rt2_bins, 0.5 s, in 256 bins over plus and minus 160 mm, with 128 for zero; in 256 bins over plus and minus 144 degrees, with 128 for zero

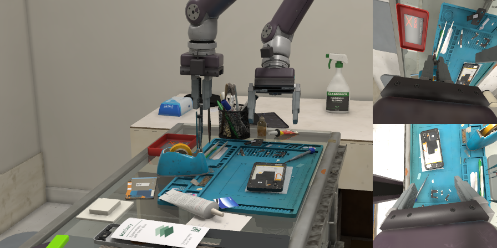R 414 -16 102, -8 59 -80, 99 14 0, 94. L 584 15 134, 3 2 -100, -100 -1 -3, 14. Base. Camera 121 1414 486, 33 -91 -26, -94 -33 -3

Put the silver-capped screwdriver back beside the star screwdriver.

0 128 128 128 128 128 128 0 128 128 125 128 128 128 255 128 128 128
